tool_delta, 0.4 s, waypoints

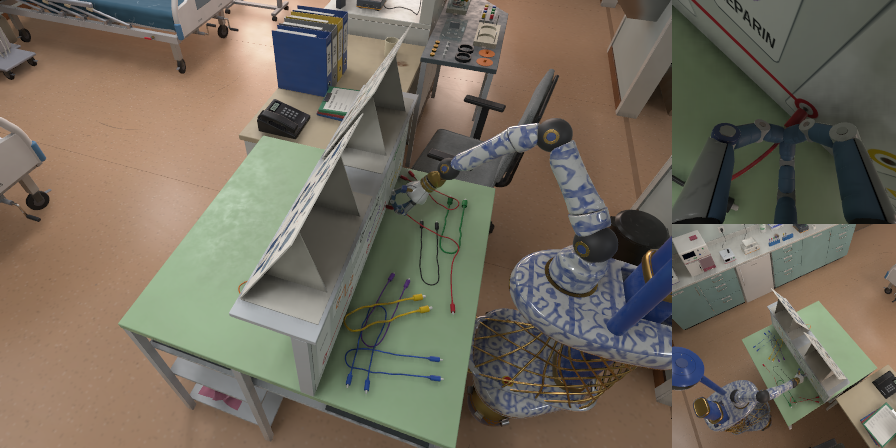R 216 1127 1060, -64 77 -1, 4 5 100, 0, tips 0 -7 134, 6 4 131, -5 8 135. Base. Camera 1185, 0 75 66, 100 0 0

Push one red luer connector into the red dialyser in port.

R502500499496509500505t500515488i486492488m519485481 B500500500
